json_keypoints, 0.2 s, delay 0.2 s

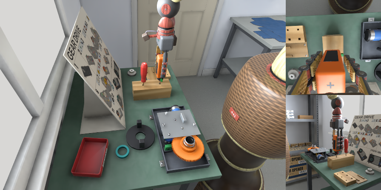R 466 -245 150, 0 0 -100, 5 100 0, 54. Base. Camera 685 394 617, -15 -71 -69, -98 19 2
{"arm": {"points": [465.9, -245.3, 270.0, 464.4, -282.1, 149.9, 467.8, -207.9, 150.1]}, "base": [0.0, 0.0, 0.000]}

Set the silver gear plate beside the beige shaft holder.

{"arm": {"points": [464.3, -244.2, 361.5, 463.3, -281.2, 241.5, 466.3, -207.0, 241.5]}}
